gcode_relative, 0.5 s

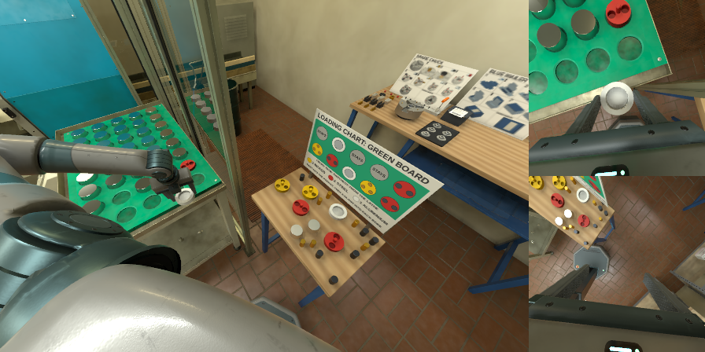R 333 -359 484, 0 0 -100, 0 -100 0, 128. L 377 528 117, 17 20 -97, 77 -63 1, 76. Base. Head 25 50. Camera 123 33 763, 58 27 -77, 42 -91 0

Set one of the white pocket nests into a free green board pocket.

T1 G91 G1 X0.1 Y0.3 Z0.1
T2 G91 G1 X-36.5 Y118.6 Z-1.1 A0.1 B0.4 C17.0 S65.9
